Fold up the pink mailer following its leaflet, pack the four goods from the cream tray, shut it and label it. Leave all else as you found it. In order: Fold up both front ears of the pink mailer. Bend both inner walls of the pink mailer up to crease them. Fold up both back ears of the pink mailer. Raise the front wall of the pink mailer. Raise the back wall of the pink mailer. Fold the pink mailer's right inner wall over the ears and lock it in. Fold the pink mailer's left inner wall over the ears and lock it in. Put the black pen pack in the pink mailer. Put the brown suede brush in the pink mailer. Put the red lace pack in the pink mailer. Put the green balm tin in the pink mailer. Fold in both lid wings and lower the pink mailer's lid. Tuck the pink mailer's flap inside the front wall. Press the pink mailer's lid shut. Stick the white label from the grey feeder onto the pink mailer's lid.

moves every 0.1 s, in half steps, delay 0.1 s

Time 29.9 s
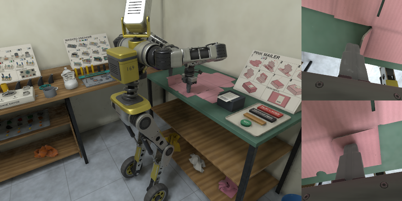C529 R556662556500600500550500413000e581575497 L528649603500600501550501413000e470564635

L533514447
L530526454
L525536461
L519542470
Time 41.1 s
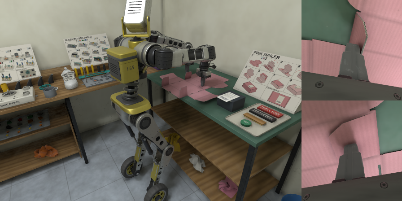C529 R586662581500600500549500413000e573581515 L564650620500600500549500413000e495574620

L519542470
L514544479e520522476
L508542490
L504536497
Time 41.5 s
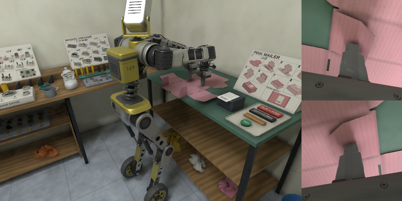C529 R586662581500600500549500413000e573581515 L568659613500600500549500413000e500579614

L502520502
L502516502
hold
hold
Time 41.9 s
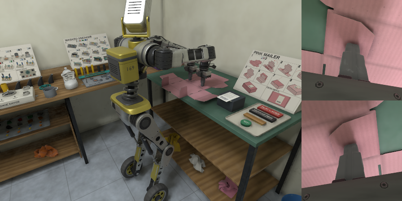C529 R586662581500600500549500413000e573581515 L568662612500600500549500413000e501582612

R511478482e515472481 L490474520
R523442461 L477436541
R531424439 L466414557502502498500
R523432428500494500500 L461420552500512498500
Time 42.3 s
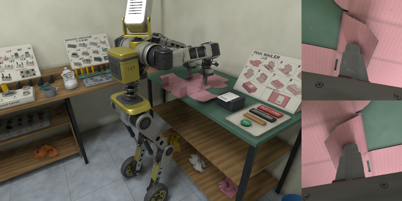C529 R590654575500600500549500413000e576576510 L565653618500600500549500413000e498577617

R489444435500468498500 L467434531497538496500e456452537
R447452449499442494500 L478446502497560494500e463464528
R417466469497430493500 L488466492499556494500e475482517
R402482490497428493513 L495488497499542494500
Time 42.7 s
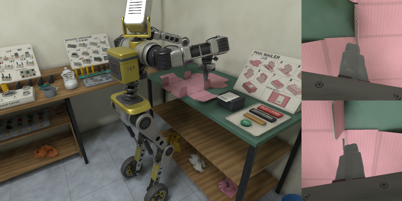C529 R584642562504600501573498431000e581565494 L559639623504600498519498402000e488567626

R397496506497428493500 L500498500499536496500
R394502512499430494528e488486535 L500498498499536496500
R394504512499430494500 L500498498499536496500
R396504512497430493515 L498500500499536496500
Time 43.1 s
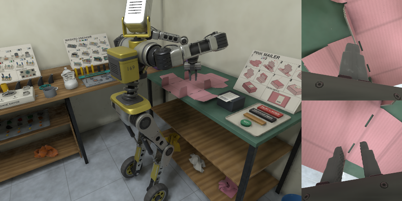C529 R561641563509600503597492479028e580561497 L559638622506600496490497401000e485567628

R398510511498428492500 L500500500497536496500
R399524505498430492516 L499500496497538496500
R409550493501440485500e468512567 L498504478499546494500e494498501
R421572483504456479500 L496506456498556492531
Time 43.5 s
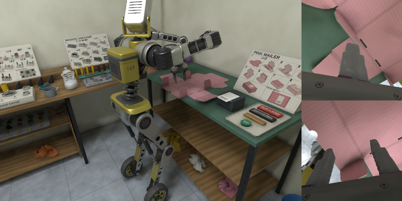C529 R539645565514599507594485532059e575561509 L558638621508599493462496408000e484568629

R448578484503474483500 L494508436498564492500
R476570492502486491500 L494514426498568492540
R495542497 L497528431497562493540
R500514498 L498544445497548494540
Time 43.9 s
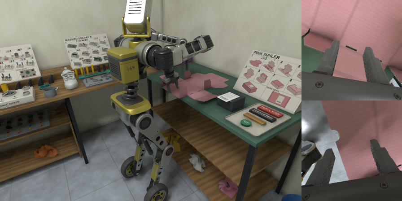C529 R530661562522597513584474548059e569568521 L557641607509599487422499437053e483569629

L498558470500526498540e511526492
L500566488500508500530e514528489
L501568496
L502564498
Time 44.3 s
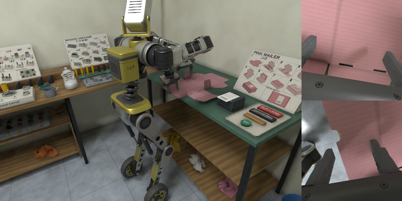C529 R530661562522597513584474548059e569569522 L557654601508599485413500451110e486576627

L500540498
L500512500
hold
hold
R504510501 L500522500
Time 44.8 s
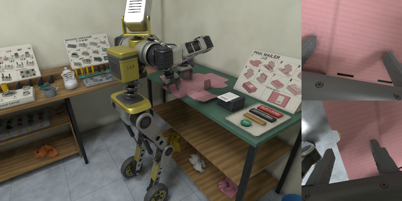C529 R530661562522597513584474548059e568569522 L557661601508599485413500451110e487581626

R507518505 L498540498
R512514508 L498532498
R518506511 L498528498500500500500
R520502510
